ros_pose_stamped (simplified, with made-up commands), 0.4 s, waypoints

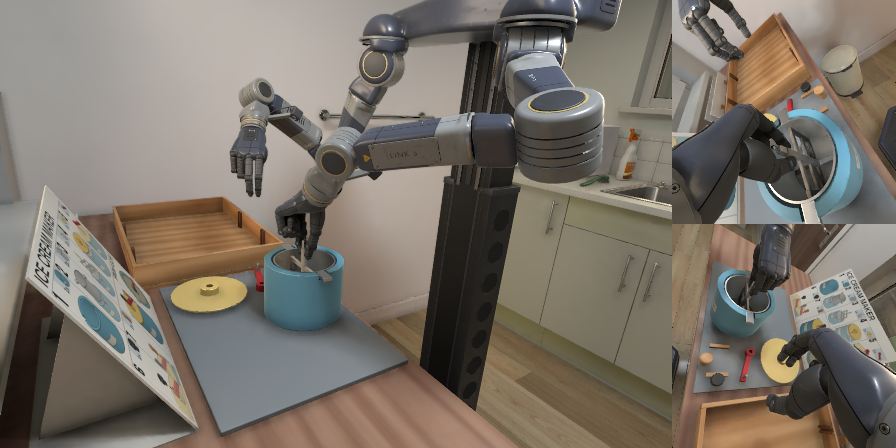R 429 -204 219, 0 1 -100, 50 87 0, 48, tips 15 15 125, 24 78 125, 6 78 126, -10 40 66, -21 39 60. L 422 33 145, 1 0 -100, -11 99 0, 2, tips 16 -35 125, 16 -59 126, 7 -45 63, -10 -43 56, -22 -42 51. Base. Camera 772 688 445, -51 -80 -31, -85 52 5
right_pose: {position: {x: 0.4288, y: -0.2041, z: 0.2185}, orientation: {x: -0.256, y: -0.967, z: -0.003, w: 0.000}}
right_gripper: {position: 0.0478}
right_thumb: {thumb_x: 0.0147, thumb_y: 0.0152, thumb_z: 0.1247}
right_index: {index_x: 0.0237, index_y: 0.0778, index_z: 0.1255}
right_middle: {middle_x: 0.0063, middle_y: 0.0781, middle_z: 0.1256}
right_ring: {ring_x: -0.0098, ring_y: 0.0401, ring_z: 0.0660}
right_little: {little_x: -0.0213, little_y: 0.0389, little_z: 0.0598}
left_pose: {position: {x: 0.4217, y: 0.0327, z: 0.1453}, orientation: {x: -0.056, y: 0.998, z: 0.000, w: 0.006}}
left_gripper: {position: 0.0018}
left_thumb: {thumb_x: 0.0155, thumb_y: -0.0350, thumb_z: 0.1246}
left_index: {index_x: 0.0161, index_y: -0.0587, index_z: 0.1258}
left_middle: {middle_x: 0.0069, middle_y: -0.0449, middle_z: 0.0628}
left_ring: {ring_x: -0.0102, ring_y: -0.0426, ring_z: 0.0561}
left_little: {little_x: -0.0220, little_y: -0.0419, little_z: 0.0511}
base: {forward: 0.0000, left: 0.0000, turn_left: 0.000}

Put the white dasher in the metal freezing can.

right_pose: {position: {x: 0.4286, y: -0.2039, z: 0.2181}, orientation: {x: -0.251, y: -0.968, z: -0.002, w: 0.001}}
right_gripper: {position: 0.0488}
right_thumb: {thumb_x: 0.0147, thumb_y: 0.0153, thumb_z: 0.1247}
right_index: {index_x: 0.0236, index_y: 0.0783, index_z: 0.1254}
right_ring: {ring_x: -0.0099, ring_y: 0.0407, ring_z: 0.0650}
right_little: {little_x: -0.0211, little_y: 0.0389, little_z: 0.0599}
left_pose: {position: {x: 0.4216, y: 0.0322, z: 0.1426}, orientation: {x: -0.056, y: 0.998, z: 0.000, w: 0.007}}
left_gripper: {position: 0.0006}
left_thumb: {thumb_x: 0.0156, thumb_y: -0.0359, thumb_z: 0.1241}
left_index: {index_x: 0.0162, index_y: -0.0575, index_z: 0.1252}
left_middle: {middle_x: 0.0068, middle_y: -0.0450, middle_z: 0.0629}
left_ring: {ring_x: -0.0105, ring_y: -0.0421, ring_z: 0.0557}
left_little: {little_x: -0.0216, little_y: -0.0420, little_z: 0.0512}
base: {forward: -0.0001, left: 0.0000, turn_left: 0.000}
